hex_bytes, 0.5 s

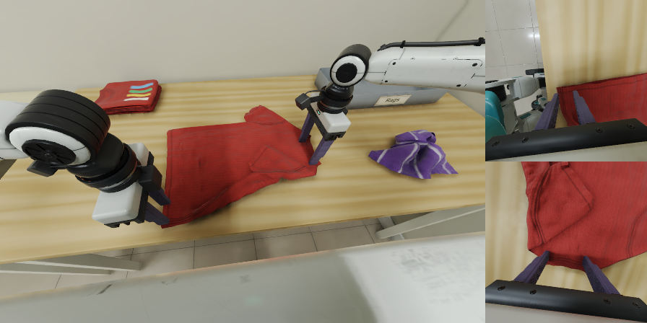R 213 413 344, 0 100 0, -13 0 99, 85. L -186 380 131, 0 100 0, -18 0 98, 35. Base. Head -7 54. Camera 428, 0 81 58, 100 0 0

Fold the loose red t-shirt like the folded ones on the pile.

8008008008008008005637F480489F800800800B92800800800800800
